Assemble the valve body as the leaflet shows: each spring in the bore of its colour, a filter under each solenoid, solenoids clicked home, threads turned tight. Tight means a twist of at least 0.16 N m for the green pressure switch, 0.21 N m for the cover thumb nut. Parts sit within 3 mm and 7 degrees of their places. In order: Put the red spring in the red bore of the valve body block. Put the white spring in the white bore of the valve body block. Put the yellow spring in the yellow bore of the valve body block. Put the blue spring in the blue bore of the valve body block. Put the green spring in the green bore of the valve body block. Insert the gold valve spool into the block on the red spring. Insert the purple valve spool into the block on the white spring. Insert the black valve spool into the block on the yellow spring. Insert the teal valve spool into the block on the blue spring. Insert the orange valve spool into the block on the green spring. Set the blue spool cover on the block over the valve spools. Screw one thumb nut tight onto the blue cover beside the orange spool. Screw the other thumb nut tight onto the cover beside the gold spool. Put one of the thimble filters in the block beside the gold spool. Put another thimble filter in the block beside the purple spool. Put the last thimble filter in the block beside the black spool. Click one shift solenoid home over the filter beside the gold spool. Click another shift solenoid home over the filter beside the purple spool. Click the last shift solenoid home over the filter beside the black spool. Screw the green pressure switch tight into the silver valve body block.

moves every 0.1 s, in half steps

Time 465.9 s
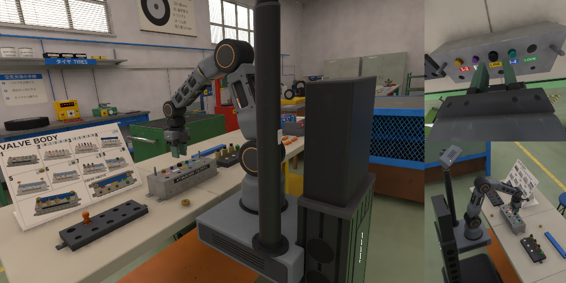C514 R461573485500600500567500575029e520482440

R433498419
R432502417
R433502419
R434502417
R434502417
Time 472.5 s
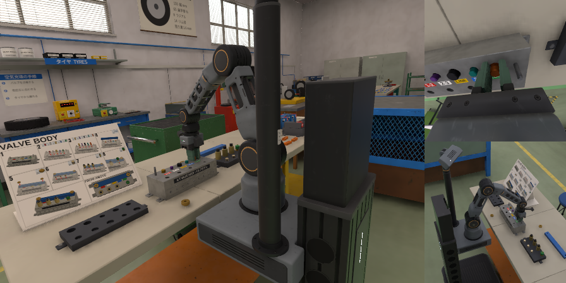C514 R476583502500600500567500575017e520484449

R500500500500500500510
hold
hold
hold
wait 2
R500498500
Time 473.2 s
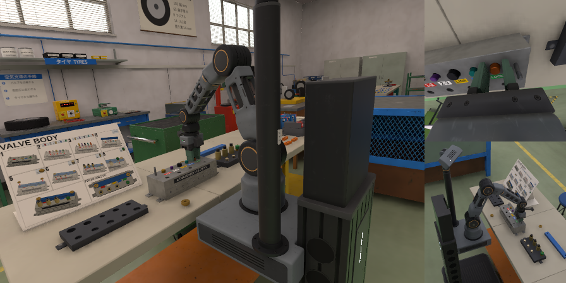C514 R476583502500600500567500575027e520484449

R500486500
R500470500
R500458500
R501454501500500500521
R502456510
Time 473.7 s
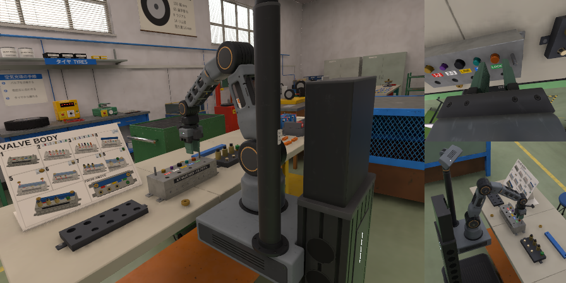C514 R476573502500600500567500575027e522482445

R504464525500496500500
R510480552497482497500
R514498577495468493500
R517514593497456492500
R520520595497448492500
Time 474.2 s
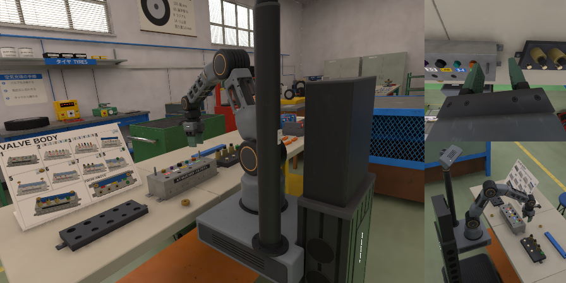C514 R479571521504600497544500590048e519486455

R521522594497444489500
R519522592498444487500
R518522588501442487500
R519522587502442489500
R518520588502442489500
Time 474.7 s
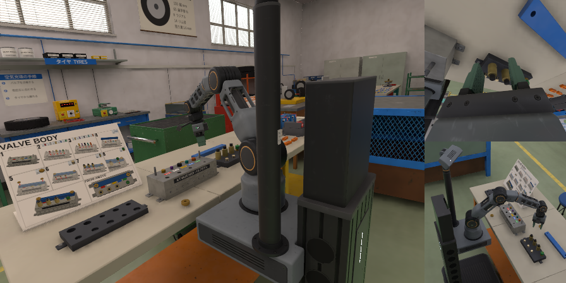C514 R485577545516599501491501600048e514498472

R516520590504442487500
R516520590505442488500
R517520593506442490500
R515522597506442490500
R516526600508446491500
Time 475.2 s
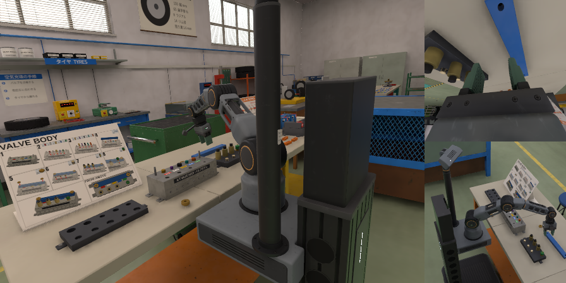C514 R489583571521597514441501581048e511514486

R514532593509454492500
R514536580508462494500
R507534552505478497500
R503530527
R501518511
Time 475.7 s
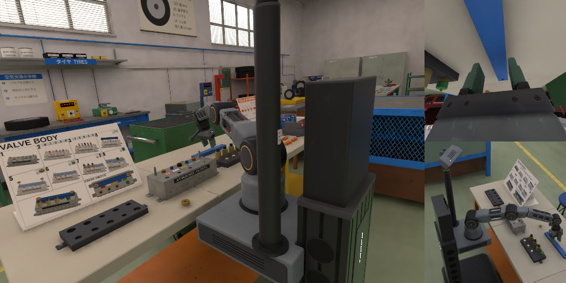C514 R492592586520595523424501565048e512532496

R499506504
hold
hold
hold
hold
R496516502
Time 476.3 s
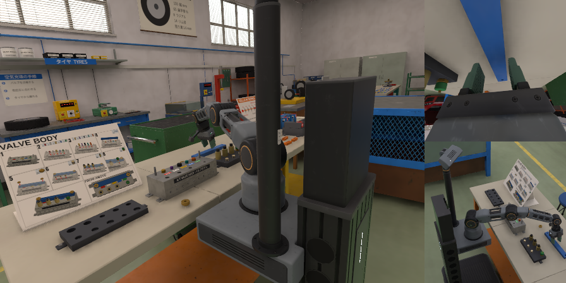C514 R492592586520595523424500565048e511533496

R493532505500498500500
R495542503
R499540501
R500526500
hold
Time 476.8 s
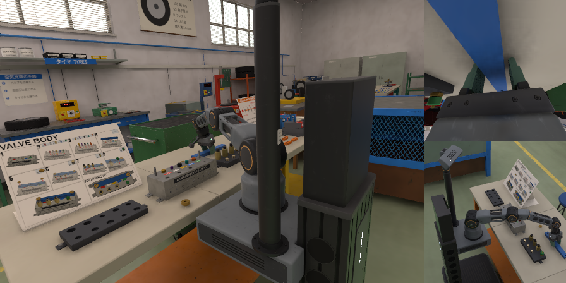C514 R491601587520595523424500565048e511538497

R500500500
hold
R500500500500500500460
R500500500500500500460
R500500500500500500460
R500500500
hold
R500498500500500500460
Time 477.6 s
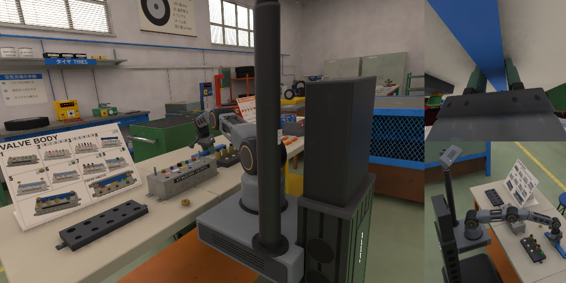C514 R491601587520595523424500565036e511538497

R500500500500500500464
hold
R500498500
R500486500
R500470497
R495454482
